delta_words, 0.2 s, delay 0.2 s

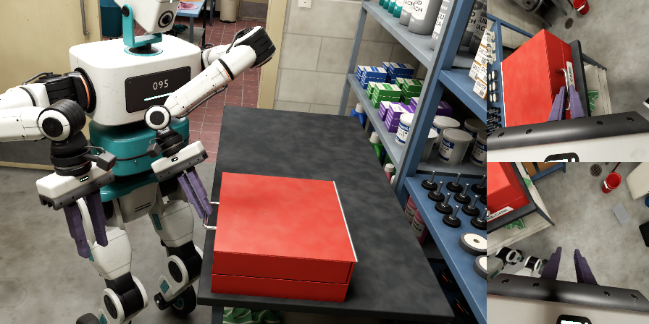R -244 603 656, 14 98 -11, -57 0 -82, 32. L -38 674 882, 50 80 -34, -84 54 1, 10. Base. Camera 780, 4 51 86, 100 -9 0

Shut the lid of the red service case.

R right 1 near 1 tipaway 0 L down 2 away 2 tipaway 1 tipleft 1 close 10 B500500500
